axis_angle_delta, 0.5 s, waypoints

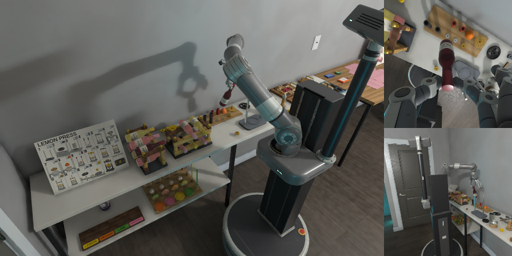R -24 -535 1137, -4 -1 -100, -91 -42 4, 16, tips 0 -22 175, 30 95 176, 0 18 176, -30 95 176. Base. Camera 911 565 1906, -39 -68 -62, -86 50 -1

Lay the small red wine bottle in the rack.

position: 19.9 -0.5 2.9; rotation: -0.67 -0.26 -0.69 16.3; gripper: 0.2; thumb: 0.0 2.7 -1.3; index: 0.0 0.0 0.0; middle: 0.0 -3.9 -2.1; ring: 0.0 0.0 0.0
